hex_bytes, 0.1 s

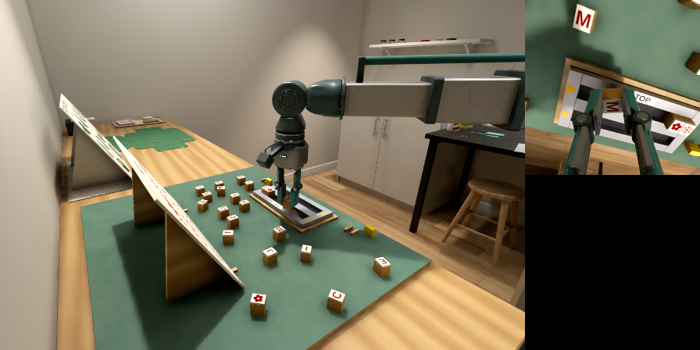R 58 297 585, 0 100 0, -83 0 56, 21. Base. Camera 370, 0 38 93, 100 1 0

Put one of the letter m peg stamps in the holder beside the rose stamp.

77184D8007FD7F7583DFC800800800
